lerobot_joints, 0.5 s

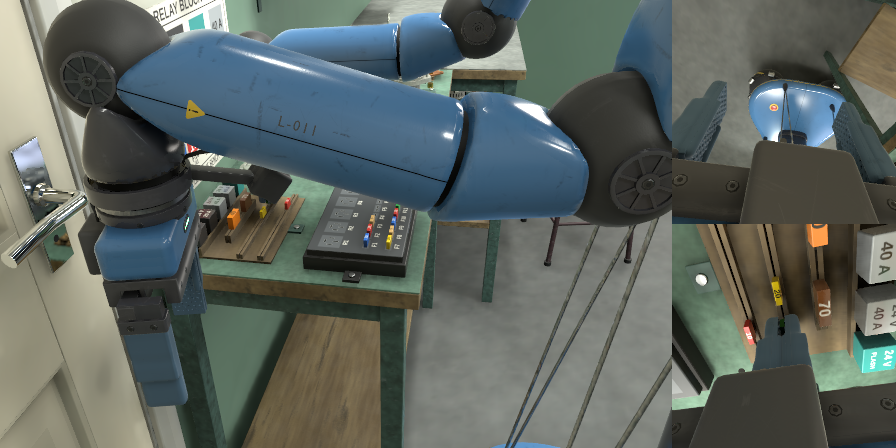R joints 15 17 70 0 -87 -90, 522 -333 856, 0 0 -100, 97 -26 0, 4. L joints -5 21 87 0 -109 5, 559 171 987, 0 0 -100, 0 -100 0, 94. Torso joints 805. Base. Camera 438 538 1303, -2 -86 -51, -100 5 -4
{"right_j1.pos": 14.8, "right_j2.pos": 16.8, "right_j3.pos": 70.3, "right_j4.pos": -0.1, "right_j5.pos": -87.0, "right_j6.pos": -89.7, "right_grip.pos": 4, "left_j1.pos": -5.3, "left_j2.pos": 21.5, "left_j3.pos": 87.1, "left_j4.pos": 0.0, "left_j5.pos": -108.6, "left_j6.pos": 5.3, "left_grip.pos": 100, "t1.pos": 805.0, "forward.pos": 0.0, "left.pos": 0.0, "turn_left.pos": 0.0}

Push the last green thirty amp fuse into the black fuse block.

{"right_j1.pos": 11.0, "right_j2.pos": 1.5, "right_j3.pos": 95.2, "right_j4.pos": -0.1, "right_j5.pos": -96.6, "right_j6.pos": -85.9, "right_grip.pos": 0, "left_j1.pos": -5.3, "left_j2.pos": 21.6, "left_j3.pos": 86.9, "left_j4.pos": 0.0, "left_j5.pos": -108.5, "left_j6.pos": 5.3, "left_grip.pos": 100, "t1.pos": 805.0, "forward.pos": -0.1, "left.pos": 0.1, "turn_left.pos": 0.0}
